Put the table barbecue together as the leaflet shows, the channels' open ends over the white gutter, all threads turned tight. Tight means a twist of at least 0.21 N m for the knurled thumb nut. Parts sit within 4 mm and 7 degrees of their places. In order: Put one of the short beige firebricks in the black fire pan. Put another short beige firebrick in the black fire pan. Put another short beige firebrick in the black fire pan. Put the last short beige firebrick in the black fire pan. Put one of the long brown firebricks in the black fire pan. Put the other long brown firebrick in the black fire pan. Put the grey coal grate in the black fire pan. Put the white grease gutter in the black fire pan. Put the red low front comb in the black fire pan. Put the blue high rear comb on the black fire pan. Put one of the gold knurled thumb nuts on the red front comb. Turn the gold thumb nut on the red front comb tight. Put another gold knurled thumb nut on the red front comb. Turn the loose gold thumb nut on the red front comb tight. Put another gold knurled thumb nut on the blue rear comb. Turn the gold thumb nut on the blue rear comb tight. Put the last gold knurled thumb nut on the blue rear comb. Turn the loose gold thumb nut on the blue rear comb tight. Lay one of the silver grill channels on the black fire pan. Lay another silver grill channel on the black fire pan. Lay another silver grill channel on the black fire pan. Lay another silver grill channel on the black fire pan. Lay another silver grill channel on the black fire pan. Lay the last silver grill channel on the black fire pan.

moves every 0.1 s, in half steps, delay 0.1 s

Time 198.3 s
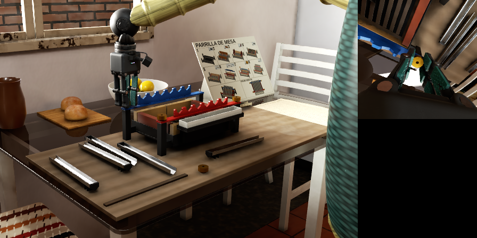C517 R460588573499600500434500425023e574487567

R498498498500604500500
R498498498500604500500
R498498498498606500500e489474483
R498498498498606500500
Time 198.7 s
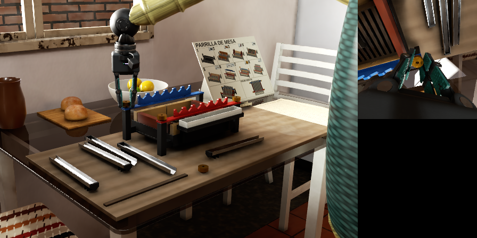C517 R460588573499600500400499503023e570481563

R498498498500608500490e485472479
R498498498500610500500
R498498498500610500500
R498498498500610500500e479468471
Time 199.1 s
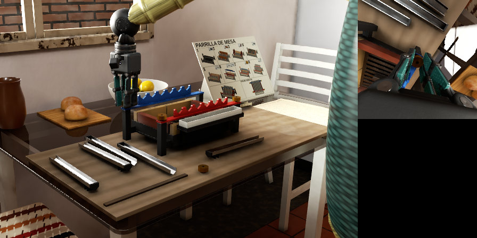C517 R460588574499600500434499575023e567474558

R498498498498610500500
R498498498498612500500
R498498498498610498500e474472465
R498498498498610498500
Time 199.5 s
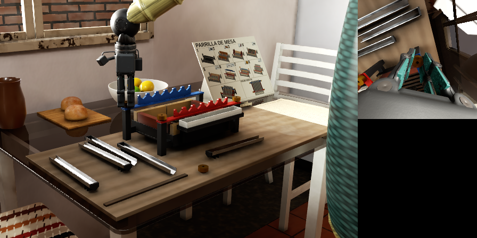C517 R460588574499600500501500600023e563469553

R500498498498612500500
R500498498500610500500e472474461
R500498498500610498500
R500498498498610498500
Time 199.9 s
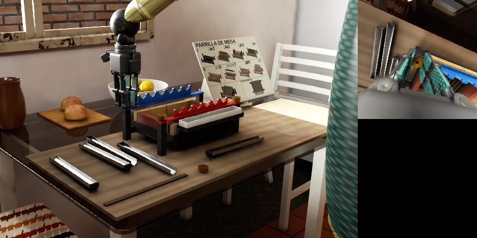C517 R460588574499600500574501567023e557463544

R500498498498610498500
R500500498500610498500e466484454
R500500498500610498500
R500500500500610498500
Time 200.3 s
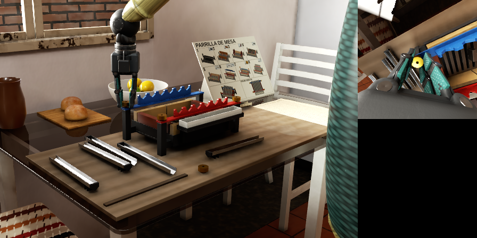C517 R460588574499600500599501490023e550459534

R500500500500612498500
R500500500500604498500
R500500500500578498500e476498465
R500500500500548498500
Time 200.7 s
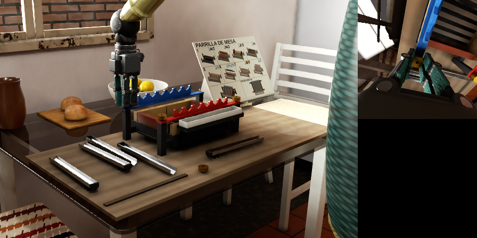C517 R460588574499600500563501422023e542456523

R500500500500522500500
hold
hold
R500500500500500500511
